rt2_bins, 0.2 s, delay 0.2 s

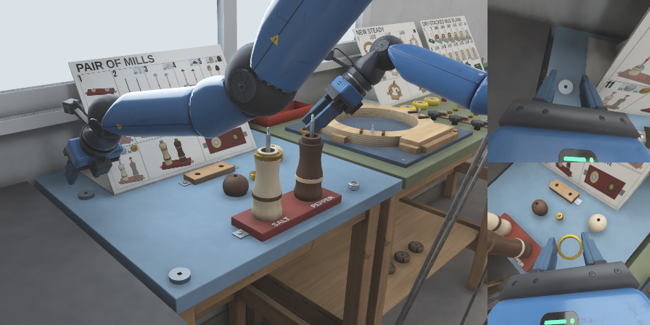R 494 -102 111, 46 53 -71, 76 -65 0, 47. L 735 342 42, 71 0 -71, 0 -100 0, 45. Base. Camera -141 687 422, 68 -63 -38, -67 -74 0

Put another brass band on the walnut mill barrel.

0 109 147 150 128 128 128 153 128 128 128 128 128 128 132 128 128 128
